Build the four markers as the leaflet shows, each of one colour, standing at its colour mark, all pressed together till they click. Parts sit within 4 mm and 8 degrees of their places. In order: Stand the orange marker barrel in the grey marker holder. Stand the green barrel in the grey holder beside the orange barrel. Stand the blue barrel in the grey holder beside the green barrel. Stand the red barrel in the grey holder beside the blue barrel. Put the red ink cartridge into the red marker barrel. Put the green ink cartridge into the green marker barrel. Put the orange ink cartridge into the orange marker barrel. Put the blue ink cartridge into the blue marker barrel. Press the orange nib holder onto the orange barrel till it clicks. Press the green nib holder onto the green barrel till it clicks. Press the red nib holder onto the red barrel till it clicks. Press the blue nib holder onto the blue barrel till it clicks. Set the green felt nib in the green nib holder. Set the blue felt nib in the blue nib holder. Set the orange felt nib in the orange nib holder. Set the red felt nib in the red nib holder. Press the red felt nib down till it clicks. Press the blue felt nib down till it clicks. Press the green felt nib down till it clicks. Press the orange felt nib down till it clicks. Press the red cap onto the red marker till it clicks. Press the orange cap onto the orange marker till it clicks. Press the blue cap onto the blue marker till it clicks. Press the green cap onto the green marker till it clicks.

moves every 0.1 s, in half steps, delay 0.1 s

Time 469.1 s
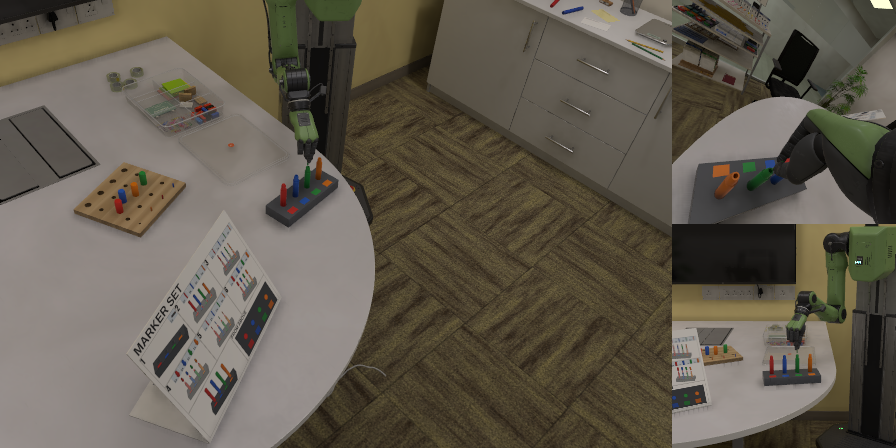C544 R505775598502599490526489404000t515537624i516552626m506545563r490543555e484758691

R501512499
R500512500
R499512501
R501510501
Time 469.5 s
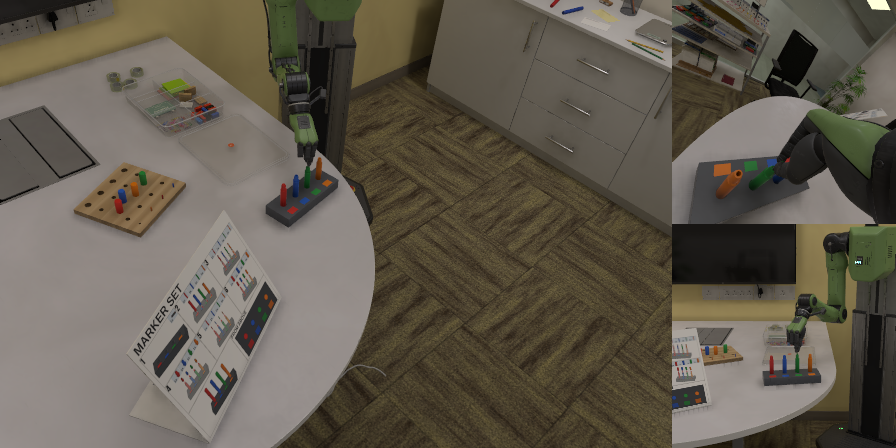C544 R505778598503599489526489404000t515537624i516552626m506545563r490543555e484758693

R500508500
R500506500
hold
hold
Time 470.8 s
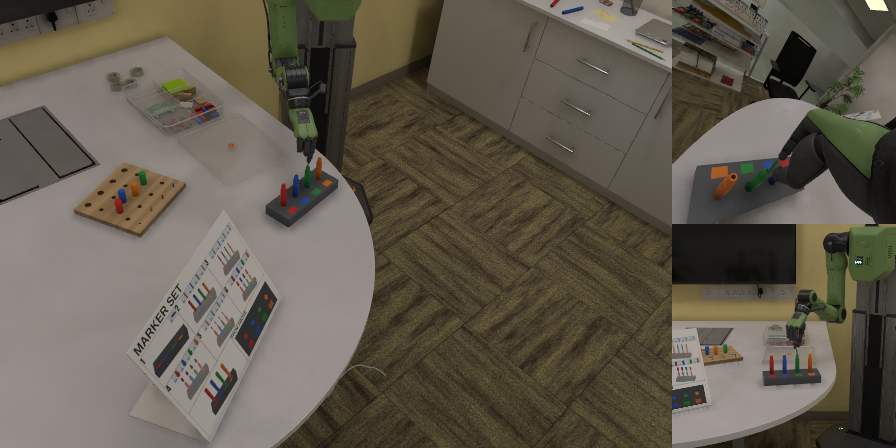C544 R504771598502599489525489404009t515529624i515563627m507544566r490542558e483758690

R391496497503540500500m500500502r500499505
R375514496503546500500m500500502
R374520495503548500500m500500502
R376524495504548501500m500500502r500500501
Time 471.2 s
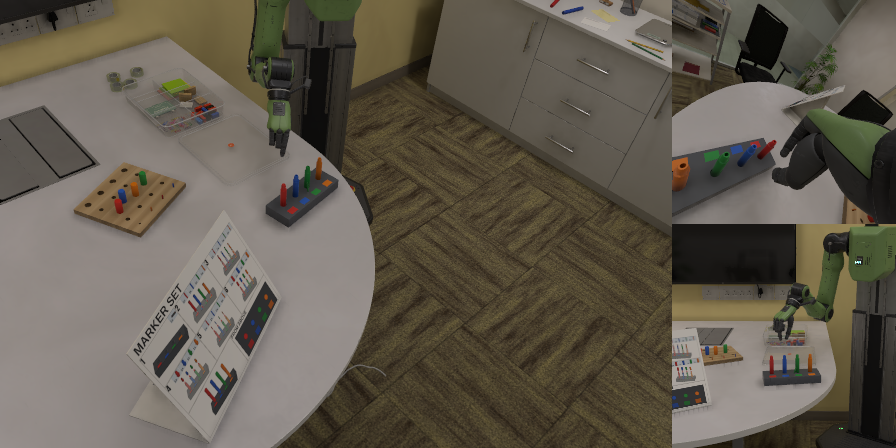C544 R483768597500600490498490401009t515530624i515565626m507543570r490540565e463757688

R379526495506550500500m500500502
R384526496504552498500m500500502
R386526496504552498500m500500502
R394526497504552498500m500500502
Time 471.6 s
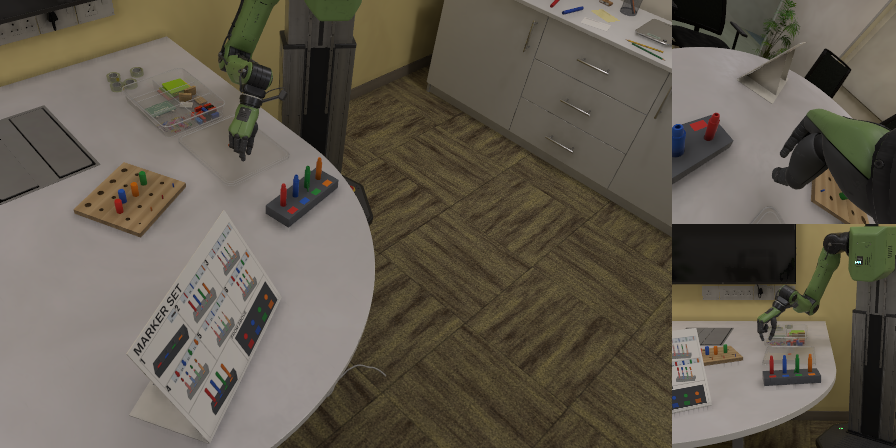C544 R457774596498600494461494408009t515530624i515564626m507543572r490540566e441750688

R401524495504552498500
R406524494504552498500
R409526497503552497500
R412526500501552499500
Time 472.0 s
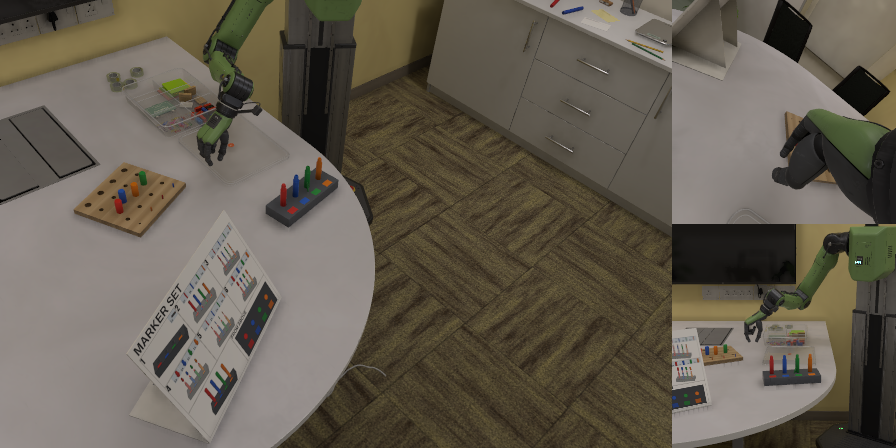C544 R436780595498600498429498430009t515530624i515564626m507543574r490540566e432744684

R415526499501552499500
R416530498501552499500
R418534499501548499500
R428536500500536500500
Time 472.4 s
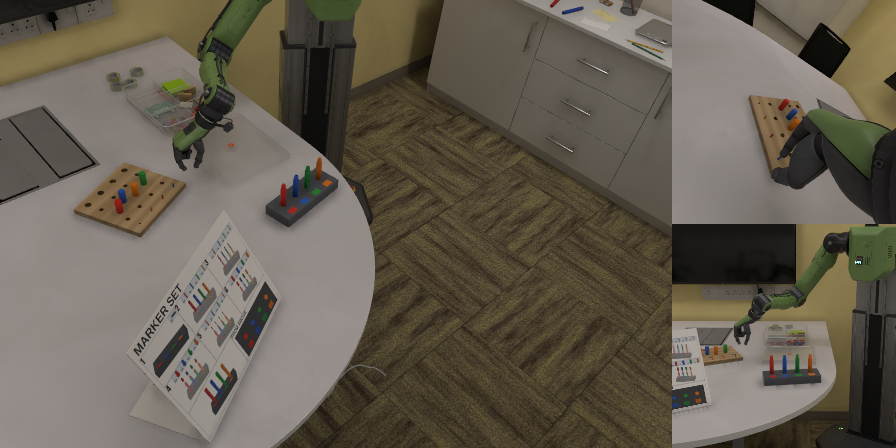C544 R417787595500600500407500464009t515530624i515564626m507543574r490540566e429741678

R441536501500522500500
R463532502499504501500
R485524502499492501500
R496514504500492500500
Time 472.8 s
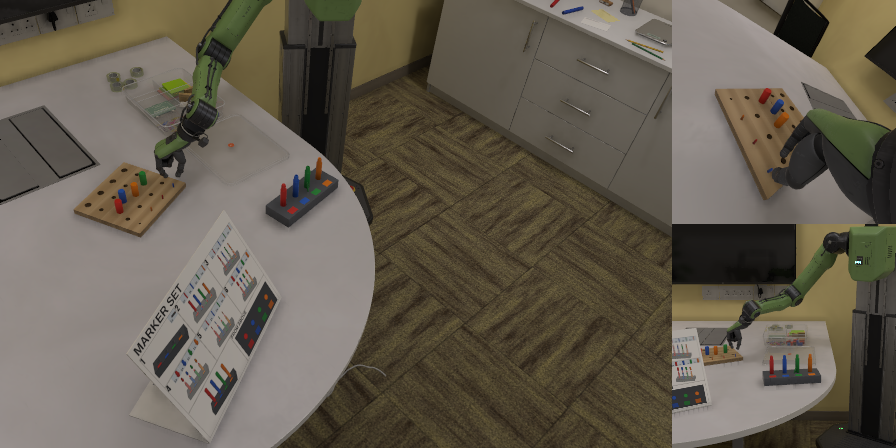C544 R405795594500600500402500480009t515530624i515564626m507543574r490540566e429739674

R500506500500496500500
hold
R500500500500498500500
hold
